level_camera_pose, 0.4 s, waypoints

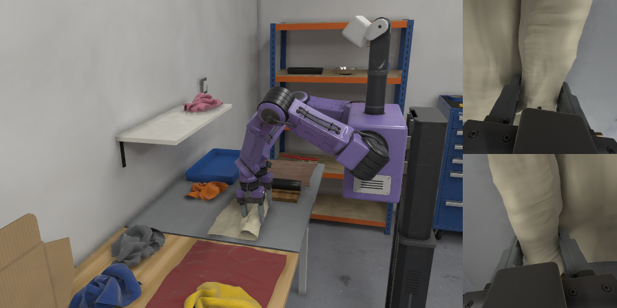R 104 698 1448, 9 100 -3, -95 10 30, 51. L 62 699 1314, 10 99 -3, 95 -10 -30, 51. Base. Camera 732, -1 32 95, 100 3 0
R526675612509600497405510530051 L516675579510599497595490470051 B500500500

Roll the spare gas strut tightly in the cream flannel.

R525672612525597492408526530048 L515672579525596492592474471048
